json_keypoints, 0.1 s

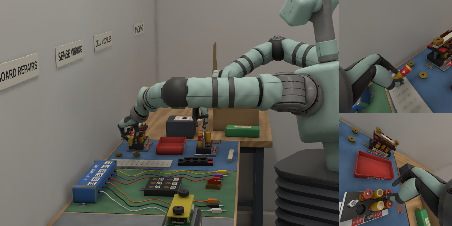R 577 -37 99, 0 1 -100, 98 -18 -1, 14, tips 13 21 104, 13 57 105, 5 37 56. L 683 241 89, 15 -37 -92, -91 -42 3, 6, tips 13 -26 104, 13 -51 105, 5 -38 53. Base. Camera -609 1670 588, 60 -77 -21, -79 -61 -2
{"right": {"points": [577.7, -37.6, 218.7, 560.6, -33.4, 98.8, 593.8, -39.6, 98.6], "thumb": [13.1, 20.7, 104.4], "index": [13.5, 57.4, 105.1], "middle": [5.0, 36.7, 55.7]}, "left": {"points": [665.2, 285.1, 198.7, 671.0, 235.1, 89.0, 694.8, 246.2, 88.4], "thumb": [13.0, -25.7, 104.0], "index": [13.0, -51.3, 104.6], "middle": [5.3, -37.8, 52.9]}, "base": [0.0, 0.0, 0.000]}

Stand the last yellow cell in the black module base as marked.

{"right": {"points": [587.7, -19.9, 247.9, 566.5, -9.4, 128.7, 604.8, -14.1, 127.8], "thumb": [13.2, 17.4, 104.4], "index": [12.5, 61.4, 105.1], "middle": [5.0, 36.7, 60.7]}, "left": {"points": [644.4, 282.8, 202.0, 657.6, 216.2, 102.5, 676.1, 224.0, 101.8], "thumb": [13.8, -36.9, 100.2], "index": [14.3, -41.3, 101.0], "middle": [5.3, -37.9, 52.8]}}
